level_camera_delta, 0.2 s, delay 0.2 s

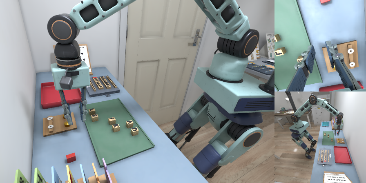R -175 350 423, 1 100 -1, -87 0 -48, 30. Base. Camera 427, 4 48 87, 100 -9 0

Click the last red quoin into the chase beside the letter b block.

R510515404499499500500 B500500500
